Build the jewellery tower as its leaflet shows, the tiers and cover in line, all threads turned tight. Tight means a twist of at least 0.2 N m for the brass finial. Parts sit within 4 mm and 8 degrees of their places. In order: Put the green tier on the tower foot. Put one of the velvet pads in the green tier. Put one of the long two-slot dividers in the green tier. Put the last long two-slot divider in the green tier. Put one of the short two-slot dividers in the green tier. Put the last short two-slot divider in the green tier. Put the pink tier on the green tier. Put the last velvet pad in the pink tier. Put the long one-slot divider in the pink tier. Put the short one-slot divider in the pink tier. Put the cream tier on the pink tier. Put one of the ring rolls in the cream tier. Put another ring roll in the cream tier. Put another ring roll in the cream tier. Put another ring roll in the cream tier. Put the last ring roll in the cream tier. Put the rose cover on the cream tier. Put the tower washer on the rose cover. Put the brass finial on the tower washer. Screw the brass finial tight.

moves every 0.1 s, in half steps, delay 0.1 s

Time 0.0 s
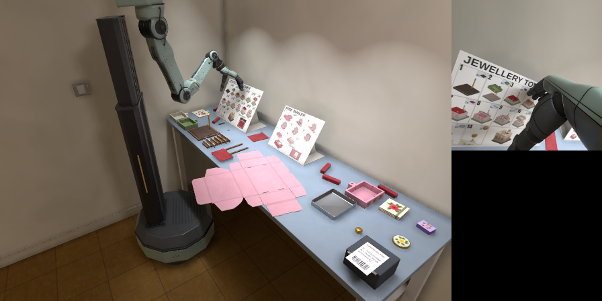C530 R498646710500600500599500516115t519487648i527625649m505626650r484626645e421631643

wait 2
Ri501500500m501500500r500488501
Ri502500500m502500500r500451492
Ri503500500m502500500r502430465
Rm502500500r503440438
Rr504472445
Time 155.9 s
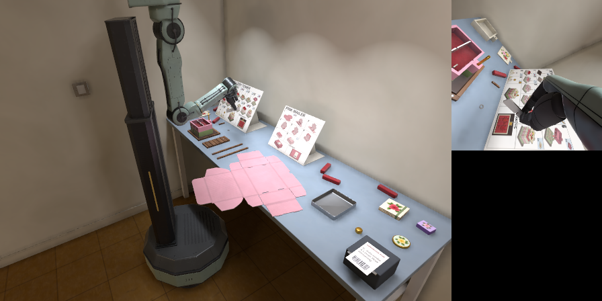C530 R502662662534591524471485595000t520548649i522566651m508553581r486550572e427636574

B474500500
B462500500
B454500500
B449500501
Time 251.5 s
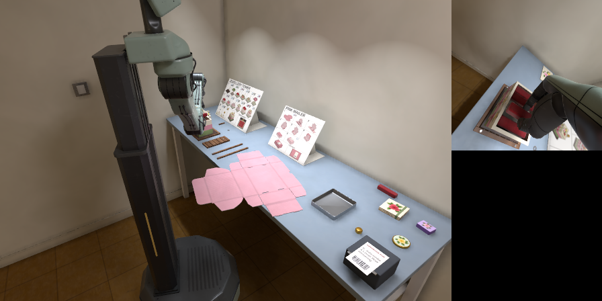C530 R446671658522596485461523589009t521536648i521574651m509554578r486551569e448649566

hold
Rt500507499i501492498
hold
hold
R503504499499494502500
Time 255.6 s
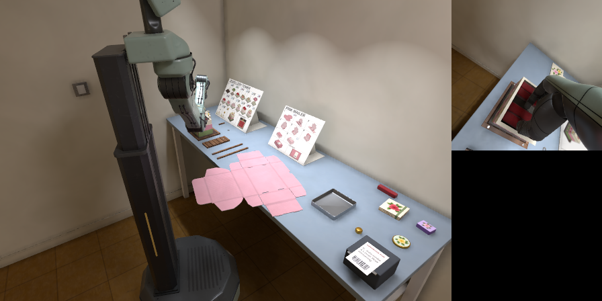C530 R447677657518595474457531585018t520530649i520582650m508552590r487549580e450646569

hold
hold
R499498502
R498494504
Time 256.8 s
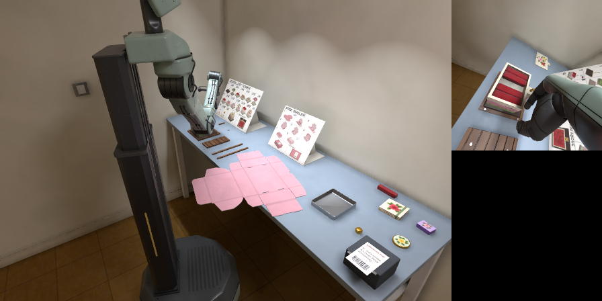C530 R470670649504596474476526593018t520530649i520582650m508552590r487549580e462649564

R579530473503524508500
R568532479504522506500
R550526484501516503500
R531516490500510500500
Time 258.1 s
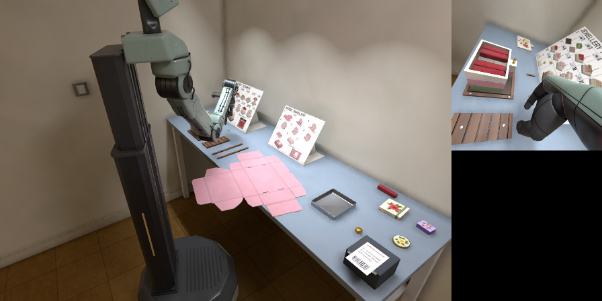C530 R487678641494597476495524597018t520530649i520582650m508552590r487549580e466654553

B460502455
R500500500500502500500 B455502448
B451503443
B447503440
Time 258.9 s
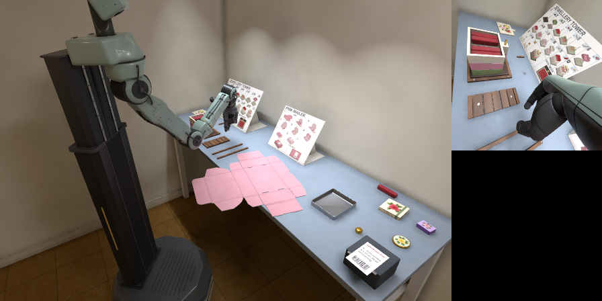C530 R491678614486597479527524593018t520530649i520582650m508552590r487549580e444654539

B454502447
B459502454
B465502461
R502500501 B473501469
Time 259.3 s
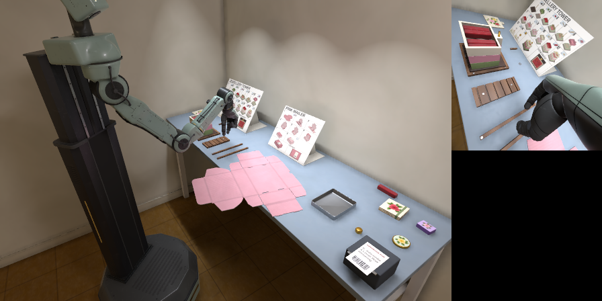C530 R488678599483597482543524587018t520530649i520582650m508552590r487549580e428654533

B482501480
B490501490
R502502501
hold
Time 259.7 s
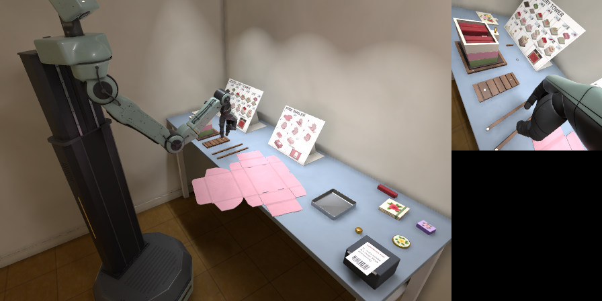C530 R487678595482597483548524585018t520530649i520582650m508552590r487549580e425654532

hold
hold
hold
hold
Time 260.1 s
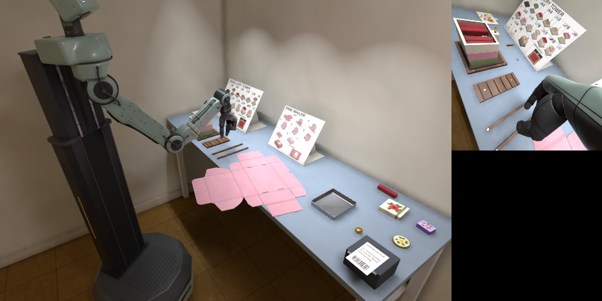C530 R487678596482597483548524585018t520530649i520582650m508552590r487549580e424654533

B504500495
B511500485
B519500472
R504502495 B526499461
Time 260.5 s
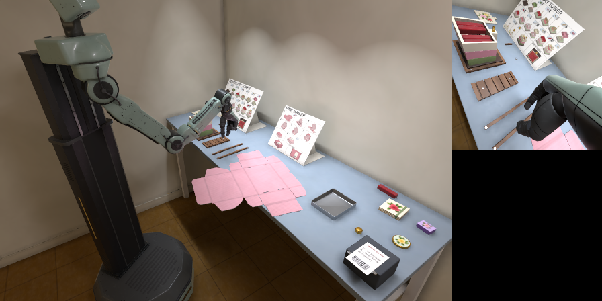C530 R490678593482597483549524584018t520530649i520582650m508552590r487549580e427654531

R505502494 B532498451
B537498445
B541497441
B543497437
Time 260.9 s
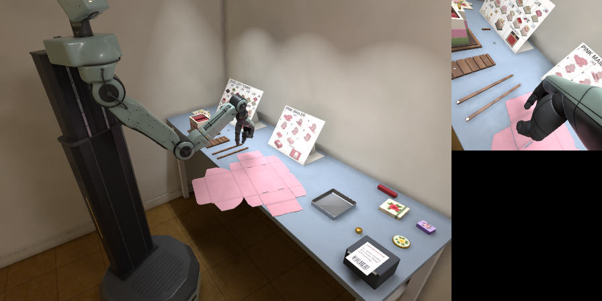C530 R513678567480597486560524577018t520530649i520582650m508552590r487549580e442654514

B544497437
B544497438
B542497441
B539497446
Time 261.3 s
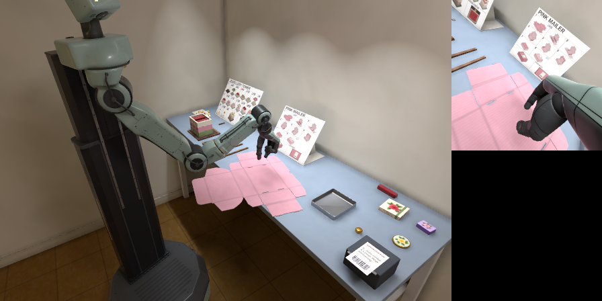C530 R541678521477597490575524562018t520530649i520582650m508552590r487549580e462654482

B534498454
B528498463
R498498504 B521499472
B513499482
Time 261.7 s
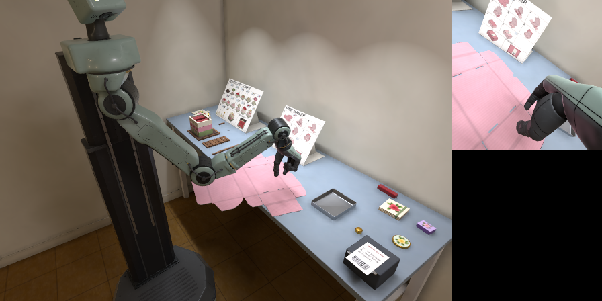C530 R553678492476597494582524552018t520530649i520582650m508552590r487549580e468654466

R497498505 B506499493
hold
hold
hold
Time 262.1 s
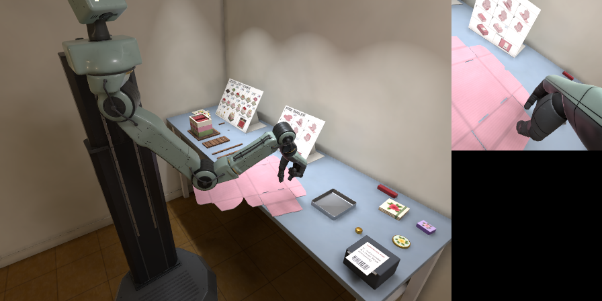C530 R556678484476597494583524550018t520530649i520582650m508552590r487549580e470654461

hold
B500500500
B505500500
B514500499
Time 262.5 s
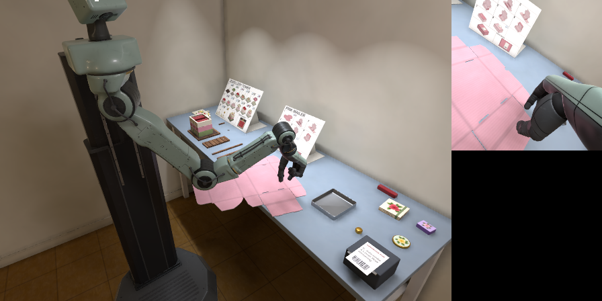C530 R556678484476597494583524550018t520530649i520582650m508552590r487549580e470654461

B524500499
B534500499
B543500499
B550500498
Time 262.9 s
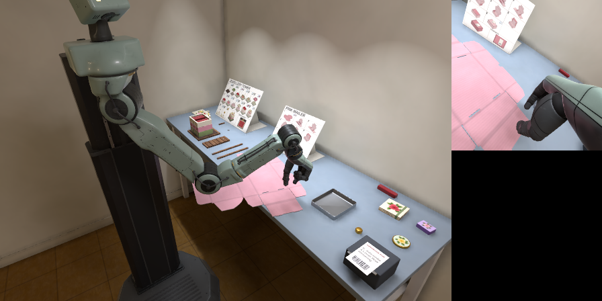C530 R561678475476597494584524549018t520530649i520582650m508552590r487549580e476654452

B554500497
B557500496
B557500496
B556500495
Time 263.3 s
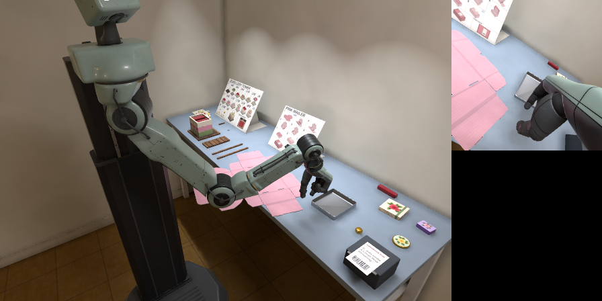C530 R577678451476597495584524548018t520530649i520582650m508552590r487549580e493654427

B553500495
B548500496
B540500497
B531500497
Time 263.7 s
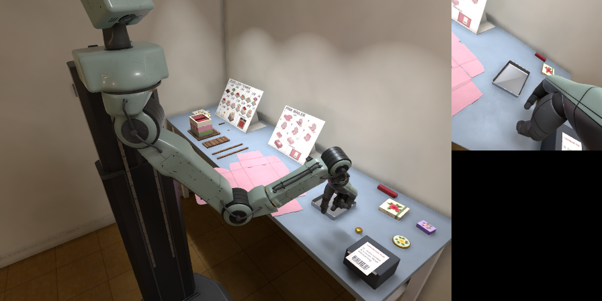C530 R588678433476597495585524547018t520530649i520582650m508552590r487549580e502654412

B521500498
B511500499
B504500501
B502500505
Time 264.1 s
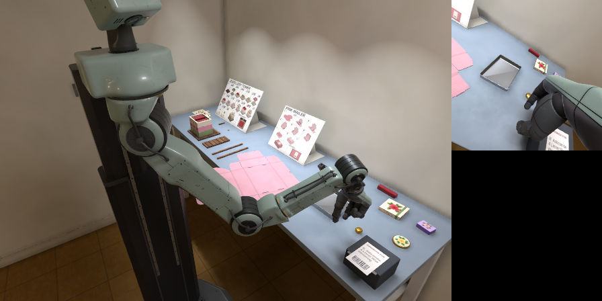C530 R594678424475597495585524547018t520530649i520582650m508552590r487549580e507654403

B504500511
B507500518
B510500525
R500500500 B512500531
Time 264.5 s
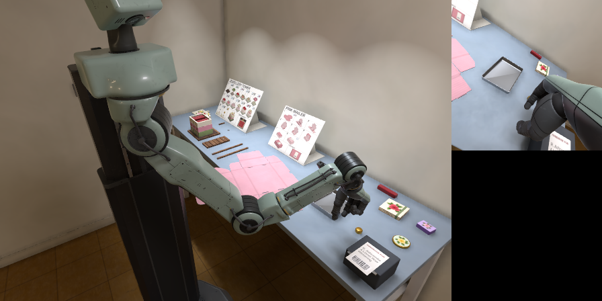C530 R595678428476597494583524550018t520530649i520582650m508552590r487549580e510654405

R499500502 B514501536
B516501541
R501500503 B519501546
B520501550
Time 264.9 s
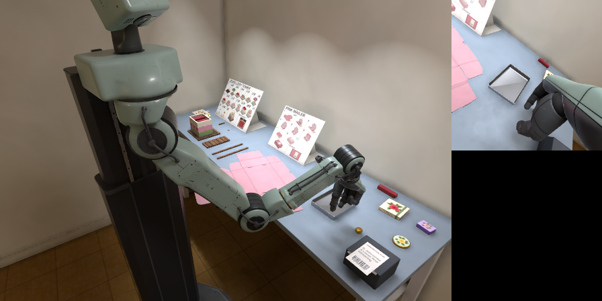C530 R596678442477597491577524560018t520530649i520582650m508552590r487549580e515654408

B522501554
B523501558
B524502561
B526502564
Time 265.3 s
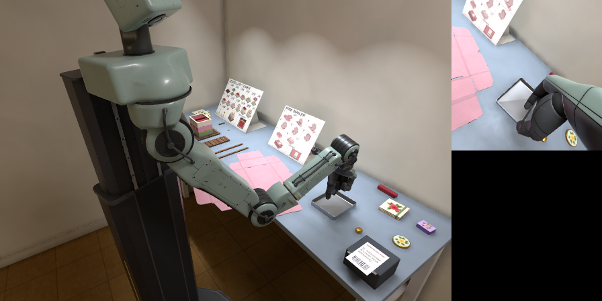C530 R595678462479597487565524572018t520530649i520582650m508552590r487549580e521654415

B527502564
B527502566
B527502568
R497500501 B527502567
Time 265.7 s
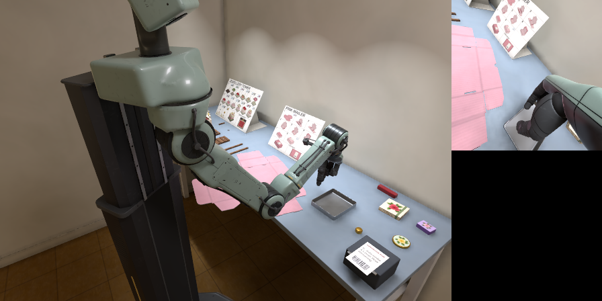C530 R591678482481597484551524582018t520530649i520582650m508552590r487549580e526654421

B527502567
B527502566
B527502565
B526502564
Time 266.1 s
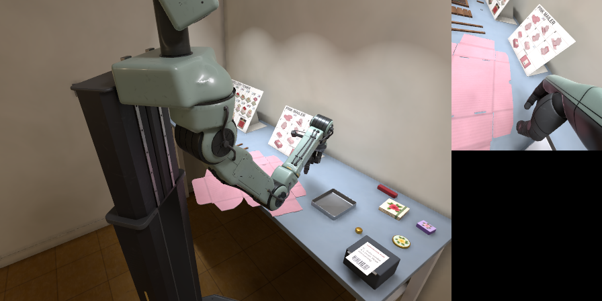C530 R580678506486597480531524592018t520530649i520582650m508552590r487549580e531654434

B525502561
B524502558
B522502555
B520501550
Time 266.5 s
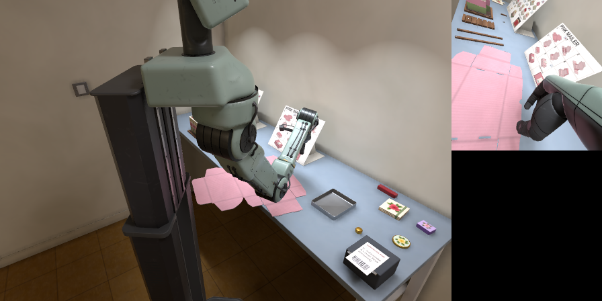C530 R569678522489597478515524596018t520530649i520582650m508552590r487549580e533654441

B519501546
B517501543
R503500499 B515501538
B513501532
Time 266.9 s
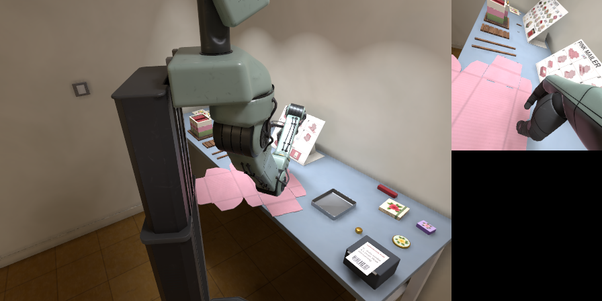C530 R556678535493597476499524597018t520530649i520582650m508552590r487549580e533654450

B511501527
B508501521
B506501515
R501498498 B503501509
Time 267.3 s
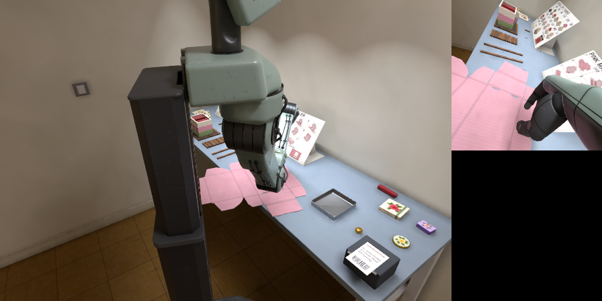C530 R550678540494597476493524597018t520530649i520582650m508552590r487549580e533654452

hold
hold
R515500492502506501500 B500500500
R537500482503512504500
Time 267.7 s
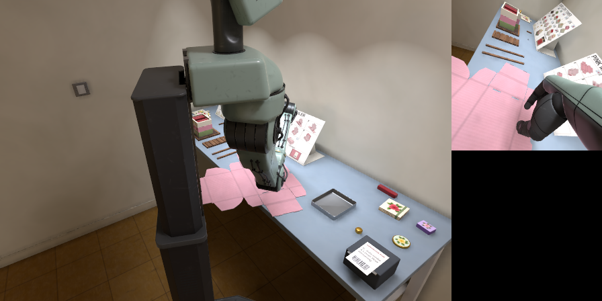C530 R549678540495597476491524597018t520530649i520582650m508552590r487549580e533654453

R560500471505518504500
R578498462506522505500
R587500457506526505500
R592500455506528505500
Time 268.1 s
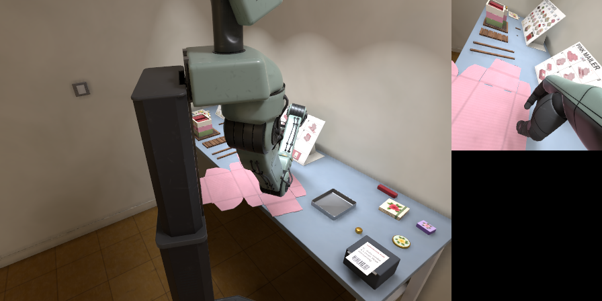C530 R561678535489597480503520598018t520530649i520582650m508552590r487549580e538656448

R595500454506528505500
R593502453506528505500
R592502455506530505500
R592500455508530506500
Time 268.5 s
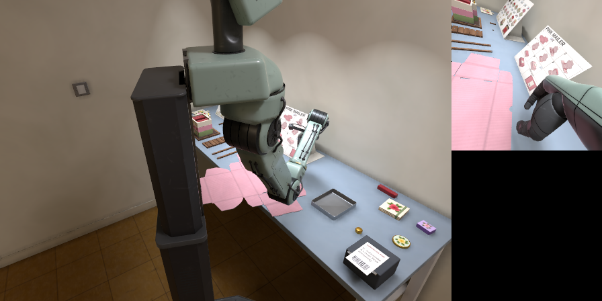C530 R581678525481598489524516596018t520530649i520582650m508552590r487549580e545658440

R593500453509528504500
R591502453507528503500
R590502454507528503500
R590500454508528502500
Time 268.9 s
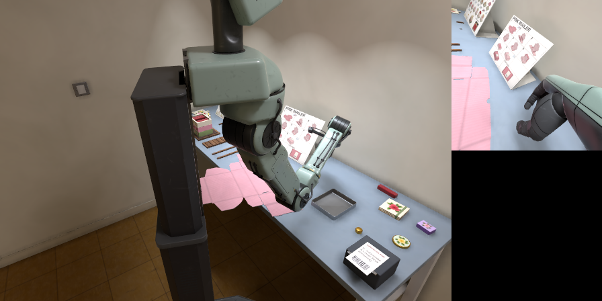C530 R601678515475597500544511589018t520530649i520582650m508552590r487549580e551659433

R590500454508528502500
R591500453508530502500
R593500453508530502500
R592500455508528502500
